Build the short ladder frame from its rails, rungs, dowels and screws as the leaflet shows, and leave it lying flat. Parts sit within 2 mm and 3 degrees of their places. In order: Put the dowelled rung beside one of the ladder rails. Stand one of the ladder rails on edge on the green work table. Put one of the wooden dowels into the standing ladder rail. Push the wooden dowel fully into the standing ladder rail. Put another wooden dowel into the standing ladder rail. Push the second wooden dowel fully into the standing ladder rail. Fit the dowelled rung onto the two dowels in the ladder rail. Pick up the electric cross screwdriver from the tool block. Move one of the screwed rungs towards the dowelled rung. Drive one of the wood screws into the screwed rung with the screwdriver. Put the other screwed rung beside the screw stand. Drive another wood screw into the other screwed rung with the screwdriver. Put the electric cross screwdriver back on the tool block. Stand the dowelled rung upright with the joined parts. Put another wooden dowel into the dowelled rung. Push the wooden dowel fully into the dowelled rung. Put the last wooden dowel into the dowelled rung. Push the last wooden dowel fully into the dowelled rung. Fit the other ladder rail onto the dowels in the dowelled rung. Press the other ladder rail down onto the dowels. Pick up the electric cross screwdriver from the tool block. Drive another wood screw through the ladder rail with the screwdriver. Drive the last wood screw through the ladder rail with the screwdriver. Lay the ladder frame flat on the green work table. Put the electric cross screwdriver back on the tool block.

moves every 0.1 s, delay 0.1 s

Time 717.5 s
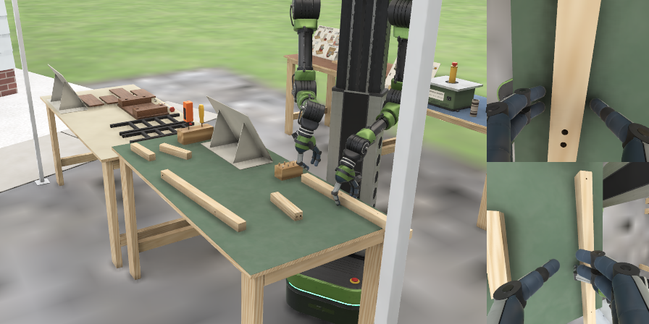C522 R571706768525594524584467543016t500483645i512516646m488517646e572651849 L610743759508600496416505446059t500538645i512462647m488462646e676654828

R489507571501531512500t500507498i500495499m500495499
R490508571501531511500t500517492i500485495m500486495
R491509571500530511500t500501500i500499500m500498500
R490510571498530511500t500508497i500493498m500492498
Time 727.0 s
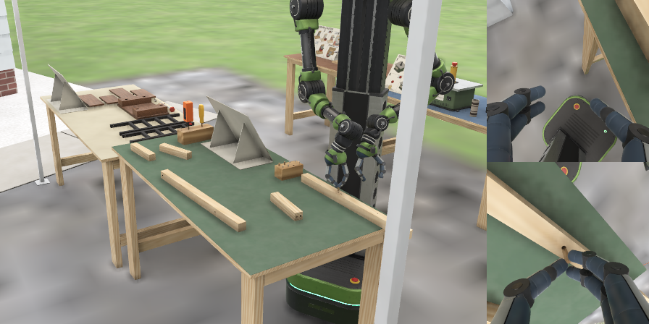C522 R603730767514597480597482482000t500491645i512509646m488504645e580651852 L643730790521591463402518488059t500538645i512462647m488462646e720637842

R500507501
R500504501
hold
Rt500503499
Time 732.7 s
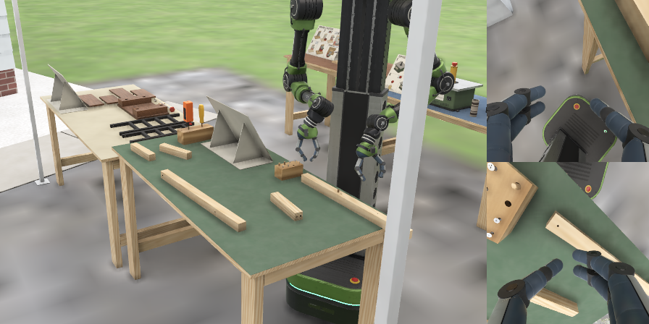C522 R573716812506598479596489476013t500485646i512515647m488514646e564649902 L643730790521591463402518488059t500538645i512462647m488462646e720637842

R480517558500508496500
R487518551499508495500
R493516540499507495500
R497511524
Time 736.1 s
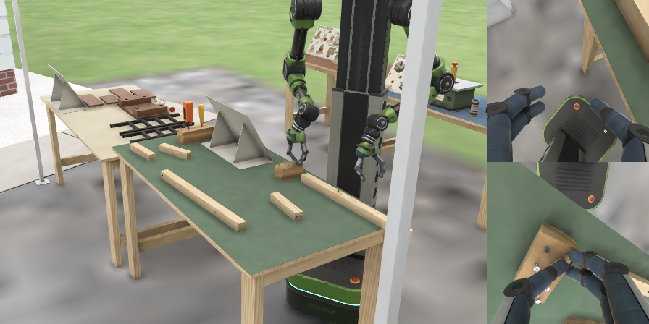C522 R567730832511597478592482465000t500492644i512509647m488504645e565642918 L643730790521591463402518488059t500538645i512462647m488462646e720637842

R500489500
R500485500
R500484500
R500488500
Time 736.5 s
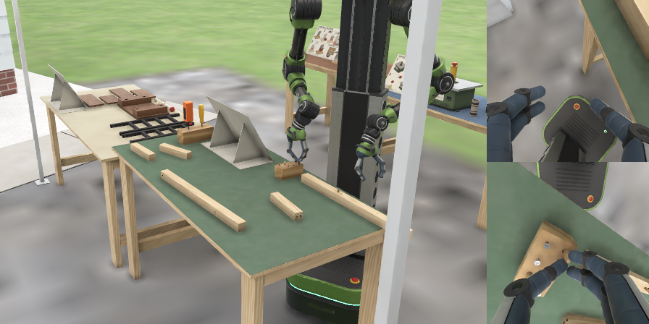C522 R567725832511597478592482465000t500491645i512509646m488505645e565641919 L643730790521591463402518488059t500538645i512462647m488462646e720637842

hold
hold
hold
R505493492500501500500
R511485483500502500500
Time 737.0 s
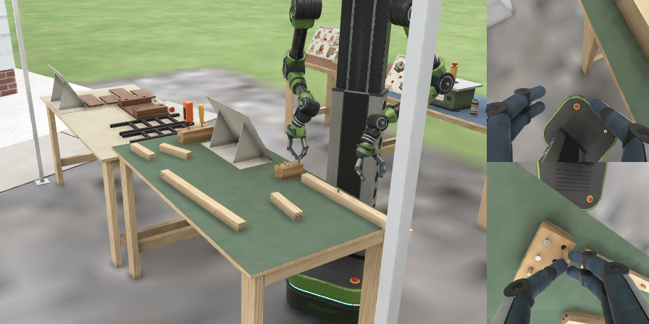C522 R567724832511597478592482465000t500491645i512509646m488505645e564641919 L643730790521591463402518488059t500538645i512462647m488462646e720637842

R519480468
R524481458500500500500
R527485449500497500500
R528489445500494500500
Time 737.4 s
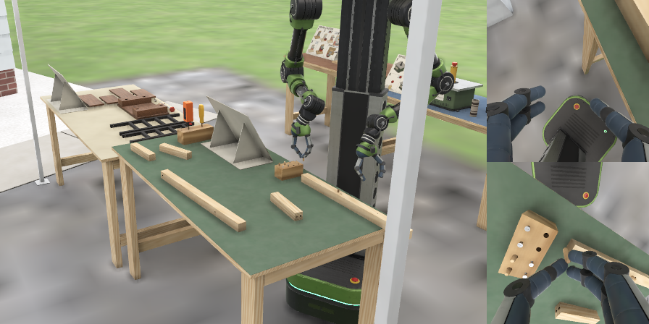C522 R573718821510597477592482464000t500491645i512509646m488505645e562647907 L643730790521591463402518488059t500538645i512462647m488462646e720637842

R528493443501492500500
R528495442501491500500
R526497441500491500500
R525498441500491500500
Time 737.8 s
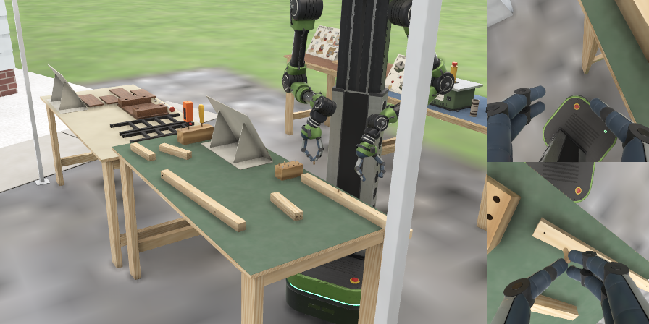C522 R583715802512597479595483472000t500491645i512509646m488505645e567653887 L643730790521591463402518488059t500538645i512462647m488462646e720637842

R523499441500491501500
R523500440500491501500
R522502440500491501500t500503499m500499500
R521505440499493500500t500504498
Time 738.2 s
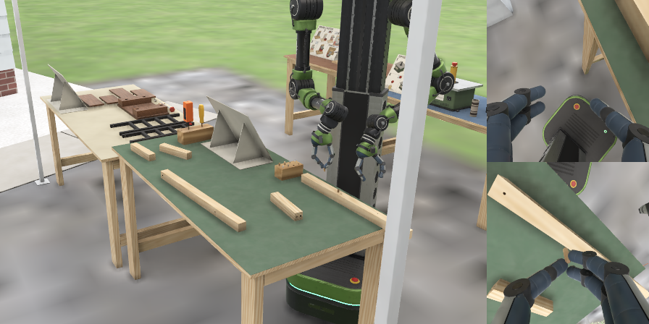C522 R592715781513597481597484483000t500491645i512509646m488505645e574654867 L643730790521591463402518488059t500538645i512462647m488462646e720637842

R520511443t500505498i500494498m500498499
R519518450499499499500t500506498i500493498m500498499
R515525465499503499500t500506497i500492497m500497499
R511527480499506498500t500507497i500491496m500497499
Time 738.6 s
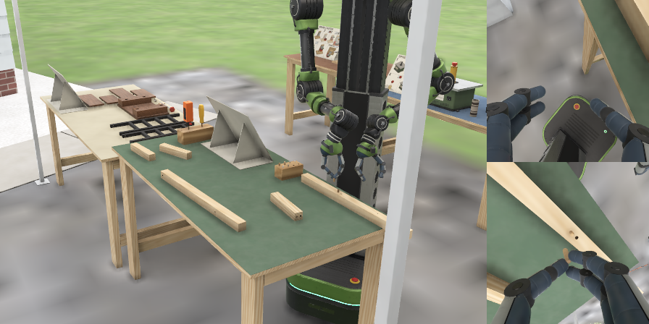C522 R599720762514597481598483487000t500493645i512509647m488504645e580651849 L643730790521591463402518488059t500538645i512462647m488462646e720637842

R506520493
R502510499499503499500i500490496
hold
hold
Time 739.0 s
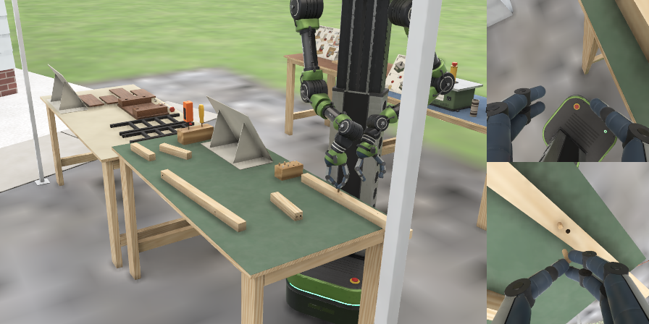C522 R602726758514597480597482482000t500493644i512509647m488503645e582649845 L643730790521591463402518488059t500538645i512462647m488462646e720637842

hold
R500499501
hold
R500499502
R500499502
hold
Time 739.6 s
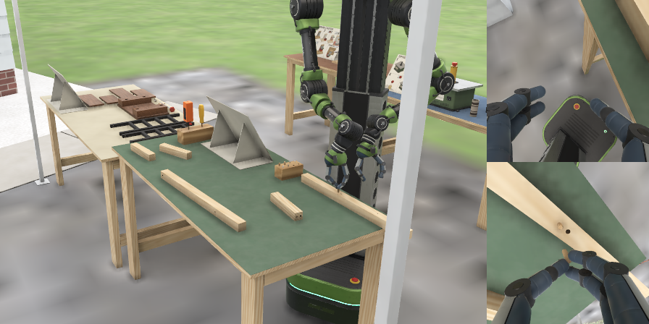C522 R602726758514597480597482482000t500493644i512509647m488503645e582650846 L643730790521591463402518488059t500538645i512462647m488462646e720637842

hold
R504501507502500498500
R508503512504500495500
R510506515504500495500
R508507512503500495500
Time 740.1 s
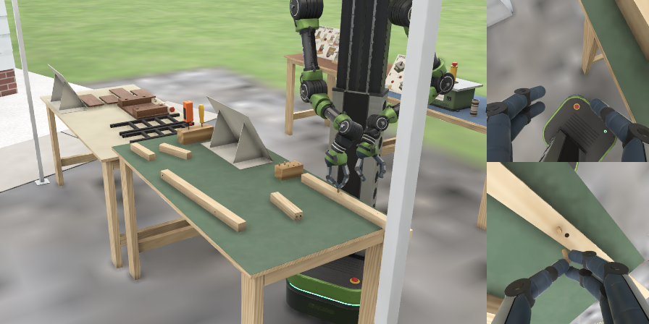C522 R604727761517597482596479482000t500493644i512509647m488503645e581650846 L643730790521591463402518488059t500538645i512462647m488462646e720637842

R505506508
hold
hold
hold
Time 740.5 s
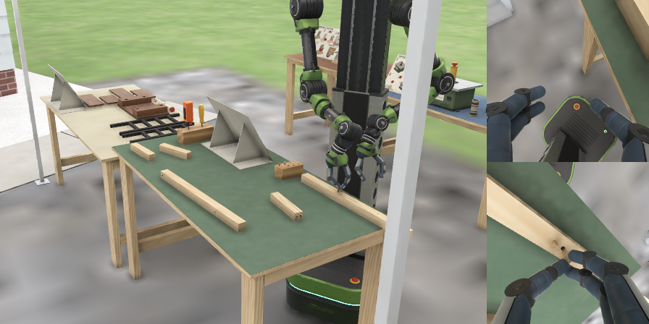C522 R605729763520597484595477481000t500493644i512509647m488503645e581650847 L643730790521591463402518488059t500538645i512462647m488462646e720637842

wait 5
R499503501
R499506501501500500500
R499508501
R499507500
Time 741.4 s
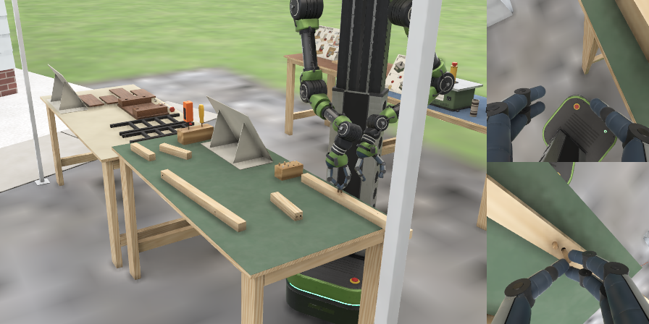C522 R605730763520597485595477481000t500493644i512509647m488503645e582650846 L643730790521591463402518488059t500538645i512462647m488462646e720637842

R499505501
hold
Rt500505498i500489495
hold
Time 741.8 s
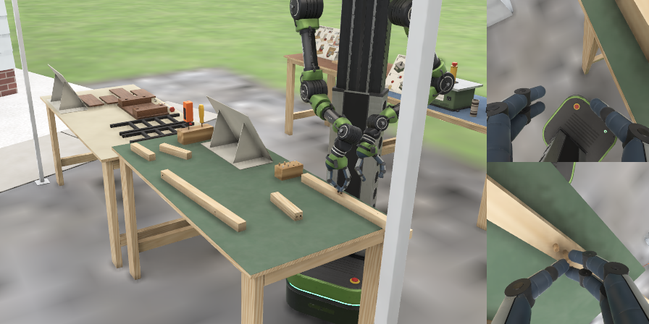C522 R605732763520597485595477481000t500493644i512509647m488503645e582650846 L644730790521591463402518488059t500538645i512462647m488462646e720637842

hold
hold
hold
R499501501
R499502501t500504499i500492497
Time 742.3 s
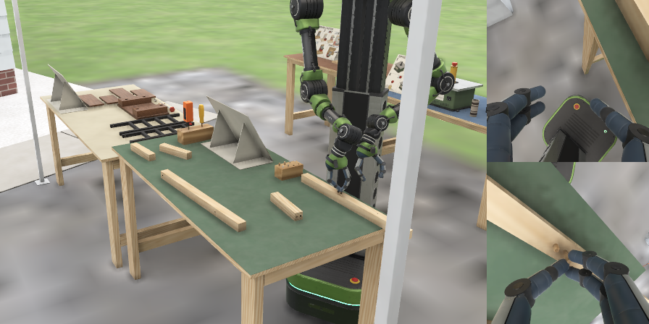C522 R605732763520597485595477481000t500493644i512509647m488503645e582650846 L644730790521591463402518488059t500538645i512462647m488462646e720637842

Rt500501500i500497499m500499500
R499502501t500499500i500501500m500501500
Rt500498500i500502500m500502500
Rt500497500i500503500m500504500
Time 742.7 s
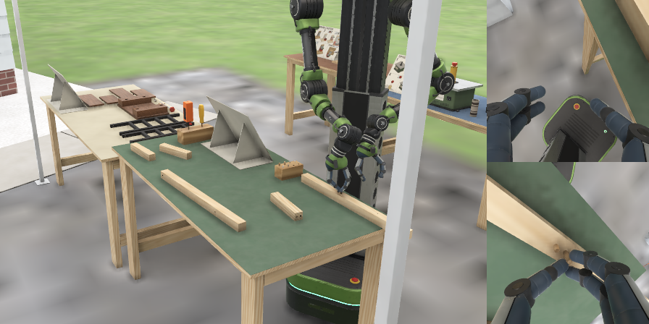C522 R605732763520597485595477481000t500492645i512511647m488504645e582650846 L643730790521591463402518488059t500538645i512462647m488462646e720637842

Rt500496500i500503500m500505500
Rt500495500i500504499m500508501
Rt500496501i500502500
Rt500497501m500506502
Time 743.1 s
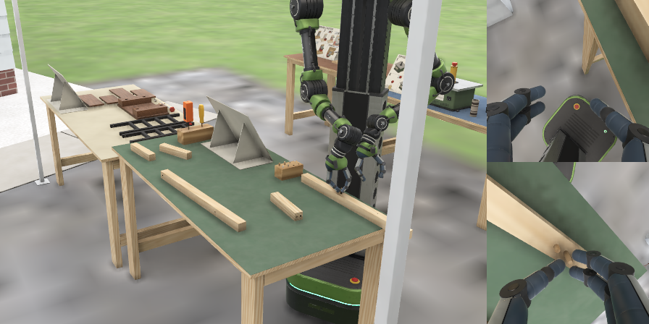C522 R605732763520597485595477481009t500487645i512515646m488511645e582650846 L643730790521591463402518488059t500538645i512462647m488462646e720637842

hold
Ri500499500
Rt500499500m500501500
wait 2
R500490501
R499482501
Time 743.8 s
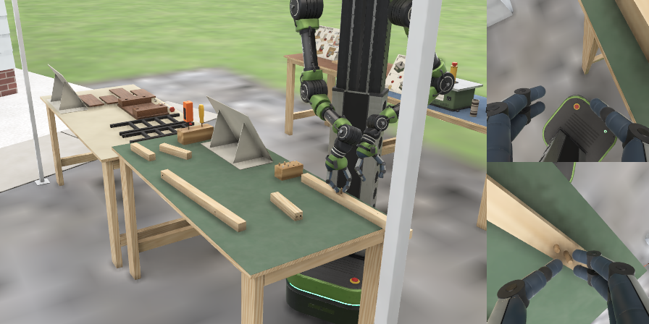C522 R605732763520597485595477481013t500485645i512514647m488514647e582650846 L643730790521591463402518488059t500538645i512462647m488462646e720637842

R493482500
R487490499
R487499499
R492504500
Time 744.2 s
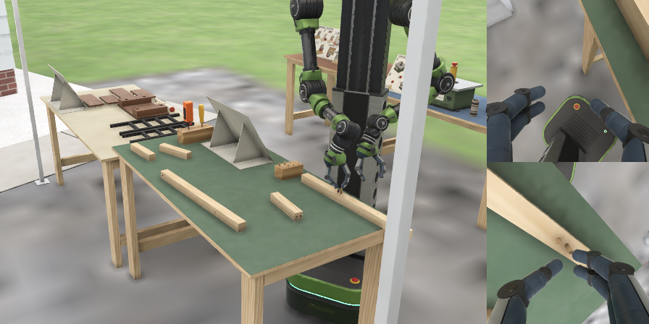C522 R602728762520597485595477481013t500485645i512514647m488514647e580650847 L643730790521591463402518488059t500538645i512462647m488462646e720637842

R497508501
R500509501
R500510501
R500513501
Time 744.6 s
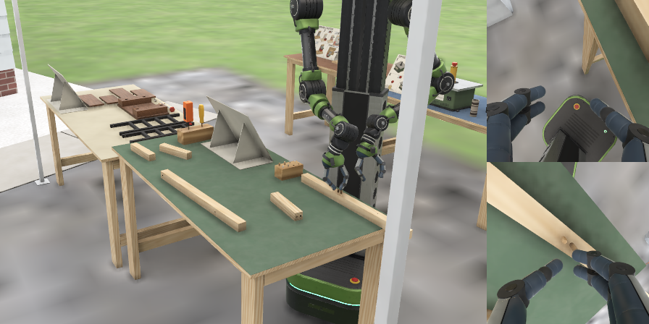C522 R602730762521597485595477481012t500485645i512514646m488514647e580650846 L644730790521591463402518488059t500538645i512462647m488462646e720637842

R499515501i500501501
R499516501
R498518502
R498519502i500502503
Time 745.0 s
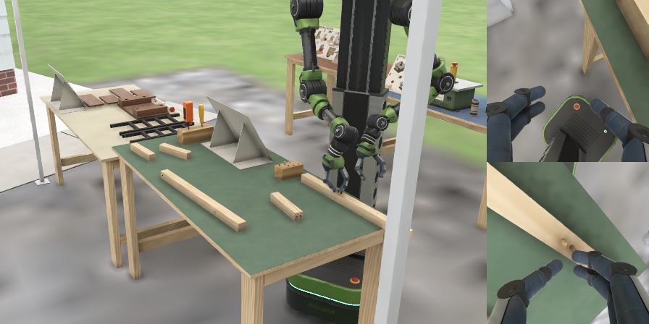C522 R602732762522596485595476481012t500485645i512513644m488514647e581649845 L644730790521591463402518488059t500538645i512462647m488462646e720637842

Ri500502504
Ri500502505
R497514502i500503506
Ri500503507
Ri500504507
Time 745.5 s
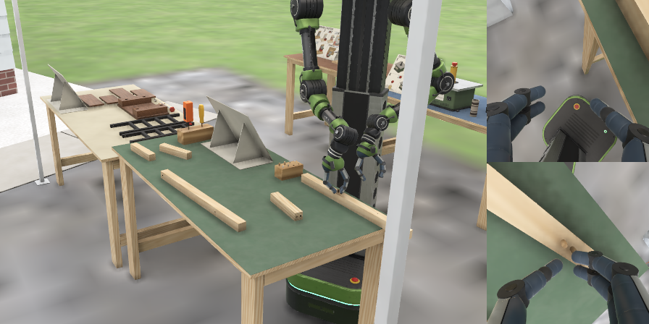C522 R602733762522596485595475481012t500485645i512513643m488514647e581649845 L644730790521591463402518488059t500538645i512462647m488462646e720637842

Ri500504508
Ri500505508
R497513502i500506508
R498504502
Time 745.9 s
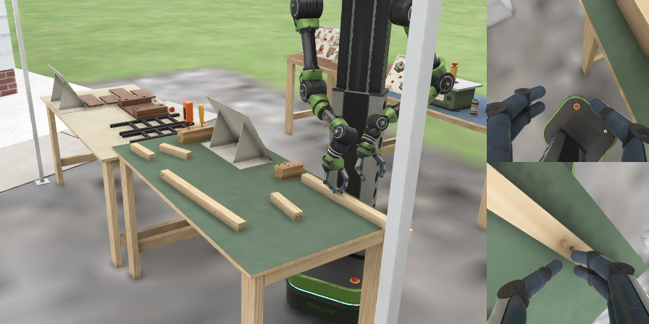C522 R602732762523596485595475481012t500485645i512512645m488514647e581649845 L644730790521590463402518488059t500538645i512462647m488462646e720637842

R497492502t500496500i500512507m500505500
R497476501501497502500t500487500i500523505m500513500
R494462497502493502500t500480500i500533501m500520500
R481458491502486503500t500481500i500519496m500519500
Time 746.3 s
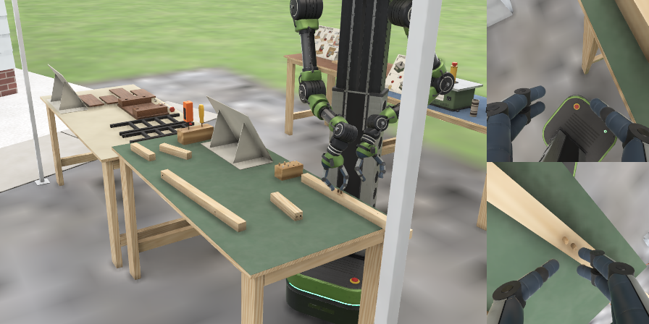C522 R601726762521597487596477484039t500473646i512533652m488525647e580650847 L643730789521591463402518488059t500538645i512462647m488462646e720637842

R464467485502481505500i500507495
R451479479501480507500i500499496
R444489476500482509500i500498498
R441497476499485510500
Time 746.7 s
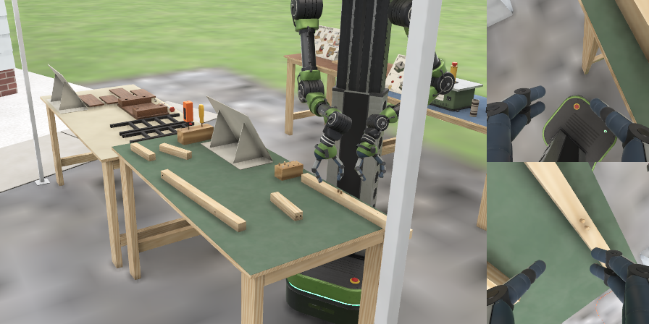C522 R587717755517598493598484505060t500461646i512539647m488537647e578649844 L644730790521591463402518488059t500538645i512462647m488462646e720637842

R440502479498486510500
R440505482498487511500
R440507484498486511500
R441510487500485510500
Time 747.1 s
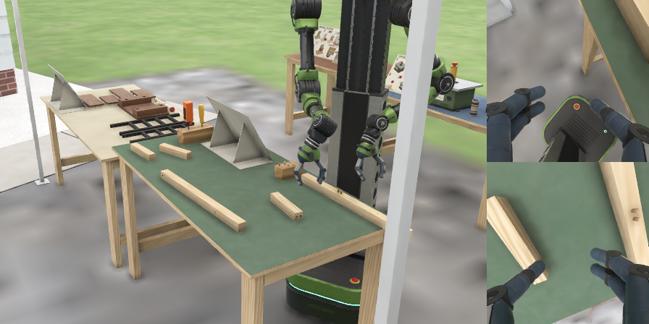C522 R566718747506600494597495522060t500461645i512538647m488538646e574648840 L643730790521591463402518488059t500538645i512462647m488462646e720637842

R443514489502484509500
R454518493504484505500
R466519497505485502500
R482514500504490500500
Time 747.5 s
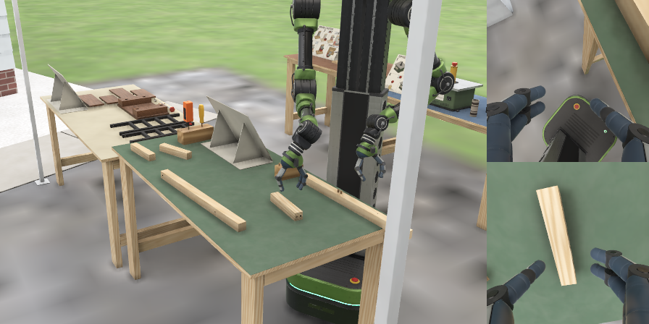C522 R549724744500600499592501540060t500461645i512538647m488538646e570646835 L643730790521591463402518488059t500538645i512462647m488462646e720637842

R492507501
hold
hold
hold
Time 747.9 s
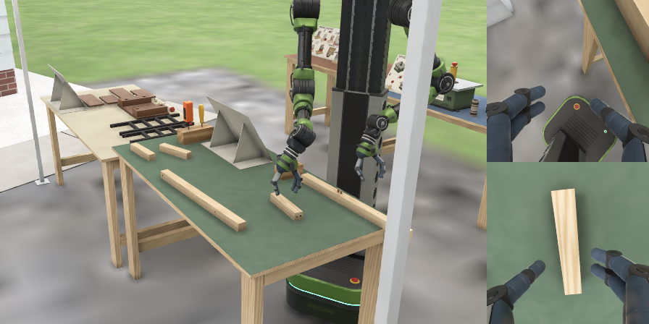C522 R547726744500600501590500544060t500461645i512538647m488538646e569646834 L643730790521591463402518488059t500538645i512462647m488462646e720637842

hold
hold
R500512501
R501524501499499500500
R501534501
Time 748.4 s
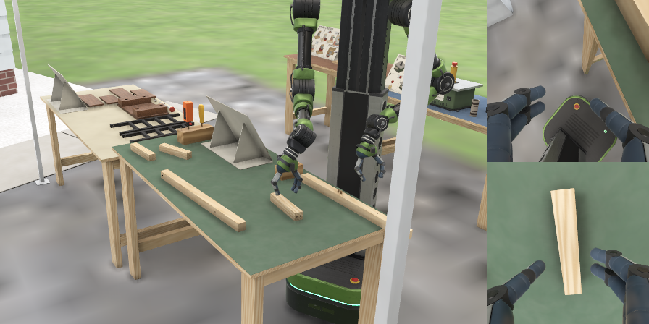C522 R547728744500600501590500544060t500461645i512538647m488538646e569645833 L643730790521591463402518488059t500538645i512462647m488462646e720637842

R501534501
R500530501
R500523501
R500514502
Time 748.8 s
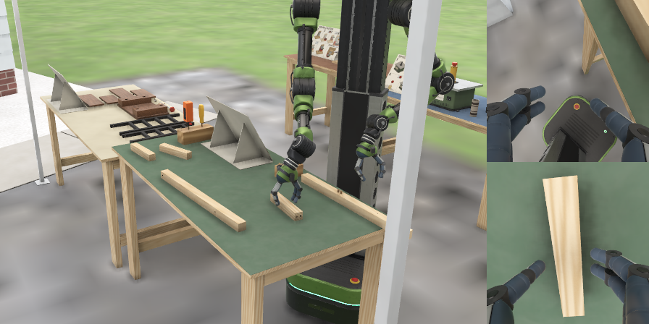C522 R547739744500600500589500545060t500461645i512538647m488538646e568642827 L643730790521591463402518488059t500538645i512462647m488462646e720637842

hold
hold
Rt500504500i500496500m500496500
Rt500505500i500495500m500495500
